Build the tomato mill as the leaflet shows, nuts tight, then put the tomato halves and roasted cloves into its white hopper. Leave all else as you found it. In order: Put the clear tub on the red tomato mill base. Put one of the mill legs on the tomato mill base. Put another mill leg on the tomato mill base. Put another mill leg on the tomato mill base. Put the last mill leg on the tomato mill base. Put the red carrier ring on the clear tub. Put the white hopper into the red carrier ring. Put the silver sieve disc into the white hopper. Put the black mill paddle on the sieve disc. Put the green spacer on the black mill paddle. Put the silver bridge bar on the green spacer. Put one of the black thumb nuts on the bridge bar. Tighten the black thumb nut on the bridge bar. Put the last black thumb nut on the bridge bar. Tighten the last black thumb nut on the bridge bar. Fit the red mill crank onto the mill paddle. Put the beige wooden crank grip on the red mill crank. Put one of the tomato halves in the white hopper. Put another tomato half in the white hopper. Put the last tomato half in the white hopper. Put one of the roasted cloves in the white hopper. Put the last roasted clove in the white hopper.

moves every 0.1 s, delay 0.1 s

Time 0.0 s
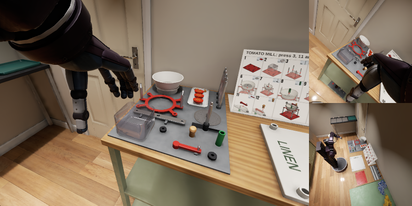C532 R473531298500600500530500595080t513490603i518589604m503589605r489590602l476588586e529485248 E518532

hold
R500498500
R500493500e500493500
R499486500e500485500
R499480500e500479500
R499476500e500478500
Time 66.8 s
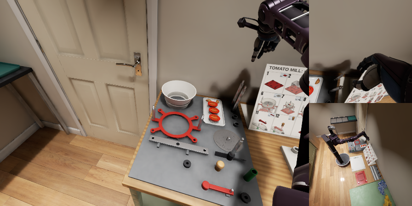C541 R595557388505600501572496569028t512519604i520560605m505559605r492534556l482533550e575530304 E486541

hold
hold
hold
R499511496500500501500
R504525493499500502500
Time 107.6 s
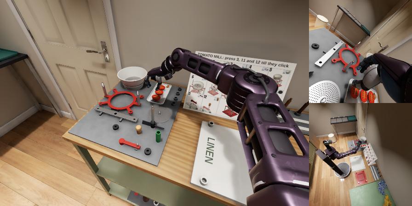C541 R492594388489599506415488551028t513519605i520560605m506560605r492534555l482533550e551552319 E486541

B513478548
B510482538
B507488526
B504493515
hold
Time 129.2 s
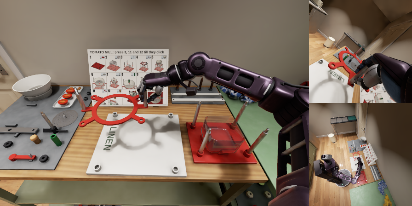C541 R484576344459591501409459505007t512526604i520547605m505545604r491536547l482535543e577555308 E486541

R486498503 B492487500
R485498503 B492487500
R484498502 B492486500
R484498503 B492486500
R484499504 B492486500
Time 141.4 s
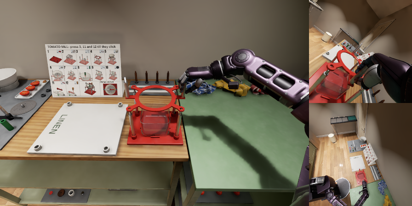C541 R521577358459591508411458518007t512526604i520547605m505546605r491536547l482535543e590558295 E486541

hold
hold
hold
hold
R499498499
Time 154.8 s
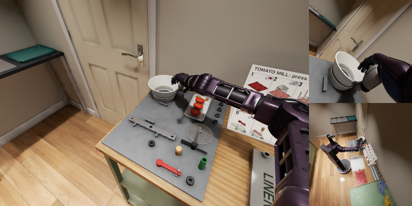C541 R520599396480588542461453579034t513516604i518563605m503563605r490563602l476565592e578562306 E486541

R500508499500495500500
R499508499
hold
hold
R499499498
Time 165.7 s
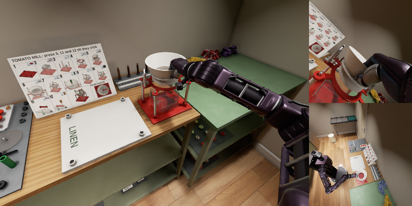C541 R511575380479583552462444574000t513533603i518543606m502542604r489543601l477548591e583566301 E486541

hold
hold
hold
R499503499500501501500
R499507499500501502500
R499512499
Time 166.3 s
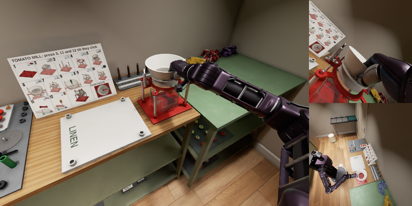C541 R511577380478583552463444574000t513533603i518543606m502542604r489543601l477548591e583567301 E486541

R500514499e502504497
R500516498500500500500e502504497
R499514498e501505498
R499509499
hold
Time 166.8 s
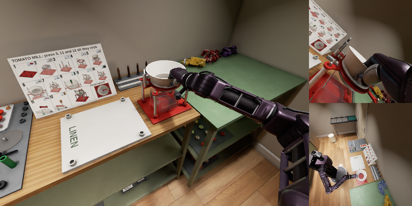C541 R511584380478583552464444574000t513533603i518543606m502542604r489543601l477548591e583570300 E486541

hold
Rt498520491i498484493m501497499r501498499
Rt500499500i500499500m500499500r500499500l500499500
Rt500498500i500502500m500502500r500502500l500502500
R499501499t500496500i500504500m499504500r499504500l499504500
Rt499491500i500513499m499511500r500510500l499511500
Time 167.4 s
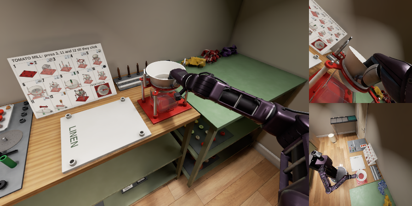C541 R511585380478583552464444574002t513530604i518546606m502544604r489545601l477549591e583570300 E486541

Rt499483500i500520498m500516500r500513500l499514501
Rt500489501i499516499m501514501l500510500
Ri499507500r501509501l501506500
Ri500499501
Rt500501500
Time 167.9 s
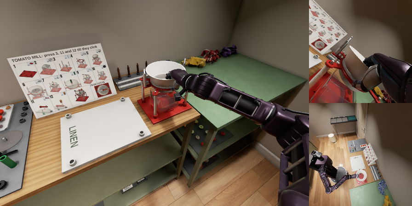C541 R511585380478583552464444574031t513517605i517562605m503560605r490560602l477563592e583570300 E486541

R500494497r500501500
R501484493
R502473488
R503465483
R497465482499498499500t500504500i500496500m501499500r500498500l500498500
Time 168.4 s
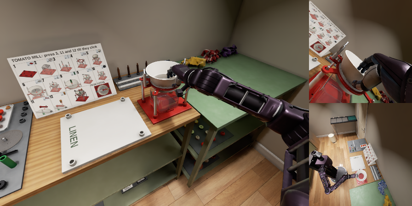C541 R512575376478582552464443574030t513518604i518561606m503561605r490561602l477563592e586566299 E486541

R486470483497494498500t501512497i500492498m501497499
R472484484495490497500t500506499i500495499m500498500
R462500484494487496500t500498500i500501500
R459514483494486496500e482498515
R460523484494487496500
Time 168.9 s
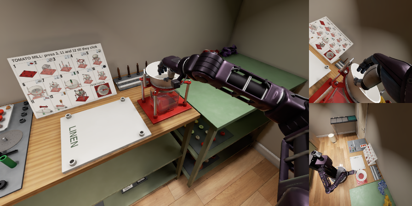C541 R498570367474588540448452571023t513522604i518557605m503559605r490559602l477561592e580561305 E486541

R464527484495488497500
R467530486495489497500
R472528488496491497500
R478522491497493498500
R486514493498495499500
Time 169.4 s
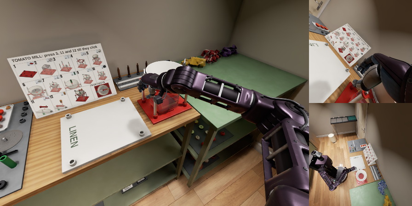C541 R482585360473592528433461563025t513520604i518558605m503559605r490559602l477561592e572566310 E486541

R494506496
hold
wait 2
Rt500499501i500502500
Rt500493502i500510502m500505501r500496498l500499500
Rt500482502i501518502m501515502r501482487l502488496
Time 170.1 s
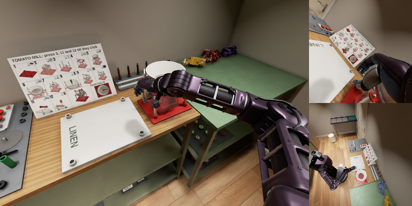C541 R481586360473592527432462562029t513518605i518561606m503559605r490558602l477561592e571567310 E486541

Rt500475499i502526499m502525501r501476473l505474482
Rt500476497i502521497m502526499r502479461l505473467
Ri501514497r501491466l503484466
Rr500498482
Rr500500495
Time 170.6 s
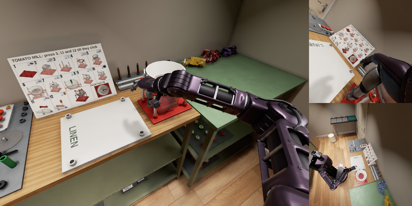C541 R481586360473592527432462562080t513490603i520589604m505589606r491533558l482532555e571567310 E486541

Rr500500498
Rl501500498
B501502500
Rr500501499 B503509500
Rl500500499 B506520500
R496500499500500499500l500500499 B508531499
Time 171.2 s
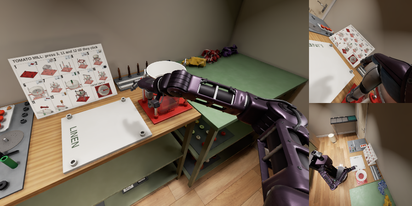C541 R480586360472592527432461562080t513489603i520590604m505589605r492533556l482532552e569567310 E486541

Rl500500499 B511540499
B514548499
B516555499
B517559499
B519564499
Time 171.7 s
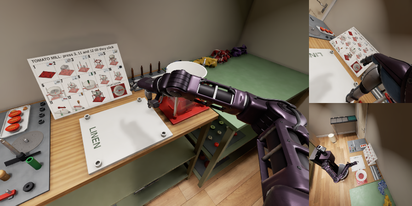C541 R481586359473592527431462562080t513489603i520590604m505589605r491534556l482532551e570567310 E486541

B519565498
B519566498
B519564499
B518560499
B516554499
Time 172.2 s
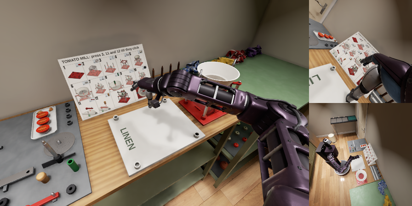C541 R481586360473593527431462562080t513489603i520590604m505589605r491534556l482532551e571567310 E486541

B513547499
B511540499
B509531499
B506521500
B503510500
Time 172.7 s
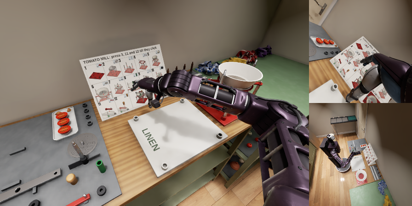C541 R482586360473593527431462562080t513489603i520590604m505589605r491534556l482532551e572567310 E486541

hold
hold
hold
hold
hold
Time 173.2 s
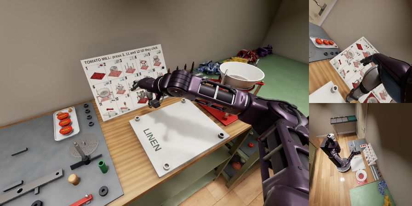C541 R481586360473592527432462562080t513489603i520590604m505589605r491534556l482532551e570567310 E486541

hold
hold
R489505494499496498500t500504501i500498501m500498500
R476510489498492496500t500517501i500488501m500488500
R465515486498489494500
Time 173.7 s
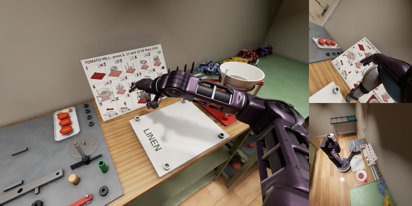C541 R476588358474594524427465559080t513494604i520586605m505586605r491534556l482532551e567568312 E486541

R459518483497487493500t500514501i500488500m500488500
R457519482497486493500t500513500i500490500m500488500
R458519482497486493500t500514500i500488500m500488500
R457519481497486493500t500507500i500488500m500488500
R457518481497486493500t500504500i500489500m500488500
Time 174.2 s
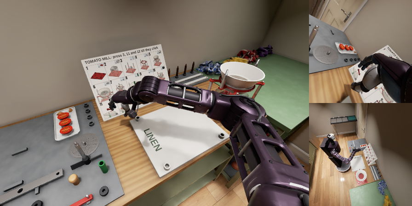C541 R455599348482598513411478540038t513516605i520566605m505567605r491534556l482532551e548570319 E486541

R457519481497486493500t500503500i500495500m500495500e457498507
R457519482497487493500i500495500m500495500
R457519482497487493500t500504500
R458519482497486493500t501509498i500494499m500494498r500500499l500501499
R459519482497486494500t500501500i500499500m500499500r500500499l500500499
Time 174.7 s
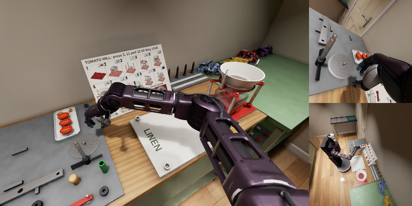C541 R433610339493600503402493516025t513521604i520558605m505558605r491534556l482533551e523570320 E486541

R462517483498488494500r501500500
R472516487499491496500r500500501
R484514492500495498500i500501500
R493509496500498499500
R498504498
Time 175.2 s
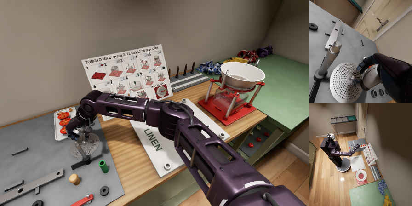C541 R421618333500600500400500502025t513520605i520558605m505558605r492534556l482532550e507573316 E486541

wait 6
R500499499
hold
hold
R500507500
R500515500
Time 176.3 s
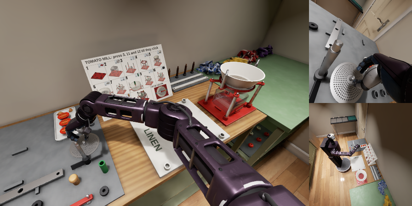C541 R421618333500600500400500502025t513520605i520558605m505558605r492534556l482532550e507574315 E486541

R500517499
R500514499
R500509499
hold
hold
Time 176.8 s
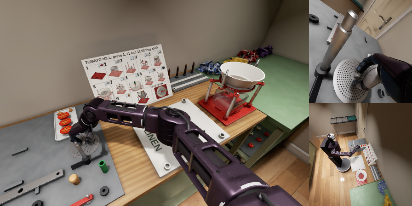C541 R421625334500600500400500502025t513520605i520558605m505558605r492534556l482532550e507577314 E486541

Rt500506500i500495500m500495500
hold
Ri500495500m500494500
Rt500505500i500495500m500494500
Rt500505500i500495500m500495500
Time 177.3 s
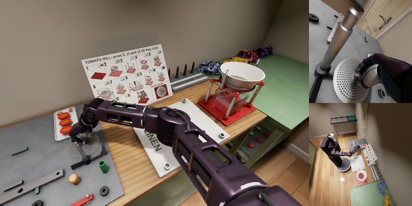C541 R421625334500600500400500502013t513526605i520553605m505552606r492534556l482532550e507577314 E486541

Ri500495500m500494500
Rt500505500i500494500m500494500
Rt500500499i500496500m500494500
Rt500502499i500498499m500499499
Rt501509497i499496498m500497497r500500499
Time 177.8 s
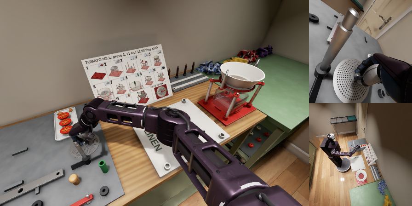C541 R421625334500600500400500502006t513528605i520548606m505545606r492534556l482532550e507577314 E486541

Rt501516495i499495498m500496497r500500497l501500498
Rt502518494i498493497m500494497
Rt502515494
R500492499t502514495i498491496r500500498l501500498
R500485499t501512496i498491497r500500498
